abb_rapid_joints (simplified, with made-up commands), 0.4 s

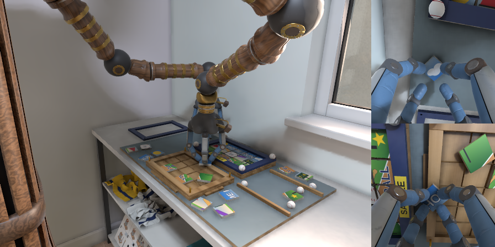R joints 22 68 -121 94 63 -64 -53, 545 -3 57, 0 0 -100, -74 67 0, 27, tips 0 -23 179, 25 0 180, 0 23 179, -24 0 179. L joints 27 38 -52 63 28 -89 71, 760 246 62, 0 0 -100, -58 -81 0, 43, tips 0 32 179, 32 0 179, 0 -31 179, -32 0 179. Torso joints 534. Base. Camera -50 -713 488, 55 78 -31, 82 -58 0
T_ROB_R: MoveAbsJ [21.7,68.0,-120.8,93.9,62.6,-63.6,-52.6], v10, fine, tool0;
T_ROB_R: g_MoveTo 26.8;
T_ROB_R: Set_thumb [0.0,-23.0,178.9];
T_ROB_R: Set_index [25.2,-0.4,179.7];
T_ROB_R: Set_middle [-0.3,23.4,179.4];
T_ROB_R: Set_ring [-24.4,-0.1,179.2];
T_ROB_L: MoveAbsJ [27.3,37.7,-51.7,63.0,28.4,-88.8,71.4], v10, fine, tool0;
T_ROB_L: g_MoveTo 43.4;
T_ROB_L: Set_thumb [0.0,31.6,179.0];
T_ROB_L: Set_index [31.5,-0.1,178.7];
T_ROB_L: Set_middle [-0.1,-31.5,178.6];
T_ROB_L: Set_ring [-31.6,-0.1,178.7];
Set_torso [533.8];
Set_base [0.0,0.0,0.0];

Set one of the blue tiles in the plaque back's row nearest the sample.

T_ROB_R: MoveAbsJ [20.4,71.0,-121.0,96.9,64.4,-63.8,-58.5], v80, fine, tool0;
T_ROB_R: g_MoveTo 12.3;
T_ROB_R: Set_thumb [0.0,-8.9,170.9];
T_ROB_R: Set_index [2.2,-0.4,166.7];
T_ROB_R: Set_middle [-0.4,1.5,166.4];
T_ROB_R: Set_ring [-2.3,-0.1,167.2];
T_ROB_L: MoveAbsJ [27.4,37.6,-51.7,63.2,28.3,-88.9,71.4], v10, fine, tool0;
T_ROB_L: g_MoveTo 43.6;
T_ROB_L: Set_thumb [0.0,31.0,179.0];
T_ROB_L: Set_index [31.4,0.0,178.7];
T_ROB_L: Set_middle [0.0,-31.8,178.5];
T_ROB_L: Set_ring [-31.0,-0.1,178.6];
Set_base [0.1,0.0,0.0];
